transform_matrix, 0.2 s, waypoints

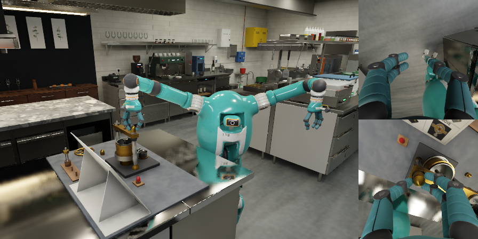R 400 -615 263, -1 0 -100, -48 -88 0, 19, tips 0 -20 145, 12 20 147, -12 13 145. L 363 385 217, -1 0 -100, 27 -96 0, 40, tips 0 29 145, 12 -28 146, -12 -28 146. Base. Camera 1547 -525 658, -95 12 -30, 12 99 0
right matrix: 0.876 -0.482 -0.009 0.400 -0.482 -0.876 0.001 -0.615 -0.009 0.003 -1.000 0.263; gripper: 0.019; thumb: 0.000 -0.020 0.145; index: 0.012 0.020 0.147; middle: -0.012 0.013 0.145
left matrix: 0.963 0.268 -0.006 0.363 0.268 -0.963 0.002 0.385 -0.006 -0.003 -1.000 0.217; gripper: 0.040; thumb: 0.000 0.029 0.145; index: 0.012 -0.028 0.146; middle: -0.012 -0.028 0.146
base: 0.000 0.000 0.000

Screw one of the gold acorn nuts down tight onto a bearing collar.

right matrix: 0.876 -0.483 -0.007 0.402 -0.483 -0.876 0.000 -0.616 -0.006 0.004 -1.000 0.263; gripper: 0.032; thumb: 0.000 -0.028 0.145; index: 0.012 0.028 0.147; middle: -0.012 0.026 0.146
left matrix: 0.963 0.268 -0.007 0.364 0.268 -0.963 0.002 0.385 -0.006 -0.004 -1.000 0.217
